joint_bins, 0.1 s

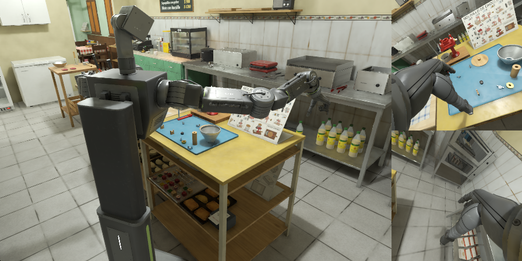R joints 59 72 -38 51 50 -69 34, 485 -731 304, 1 1 -100, 52 -86 0, 61, tips 13 -11 103, 13 89 104, 5 36 63, -8 34 56, -18 32 50. L joints 76 55 -74 97 81 -55 25, 579 183 287, -9 -25 -97, -93 36 -1, 60, tips 12 10 103, 13 -87 104, 5 -37 63, -8 -34 55, -18 -33 50. Torso joints 895. Base. Camera -786 -630 765, 84 35 -42, 37 -93 -3

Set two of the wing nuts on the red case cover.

129 127 128 127 128 128 128 193 128 128 128 128 128 128 128 128 128 128 128 128 128 128 128 128 128 128 127 128 128 128 189 128 128 128 128 128 128 128 128 128 128 128 128 128 128 128 128 122 109 122
